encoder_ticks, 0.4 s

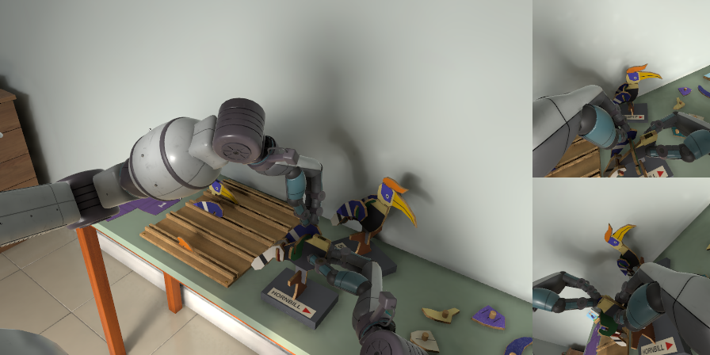R joints 39 31 -3 117 81 -43 57, 696 -137 136, 9 100 -1, 99 -9 -14, 1, tips 21 44 153, 34 63 154, 9 68 154. L joints 97 21 -53 114 40 -100 70, 720 -86 200, 1 -23 -97, -100 2 -2, 0, tips 20 -52 153, 33 -63 154, 9 -67 155. Torso joints 346. Base. Camera 114 -422 697, 70 51 -51, 59 -80 1
2493,2399,2010,3383,2970,1553,2695,1,21,44,153,34,63,154,9,68,154,3146,2283,1442,3342,2501,915,2846,0,20,-52,153,33,-63,154,9,-67,155,346,0,0,2048

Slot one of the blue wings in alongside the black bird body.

2494,2397,2008,3384,2967,1554,2696,0,24,60,148,31,54,151,8,62,151,3174,2268,1407,3327,2495,884,2837,0,22,-56,151,33,-61,153,8,-61,153,347,0,0,2048
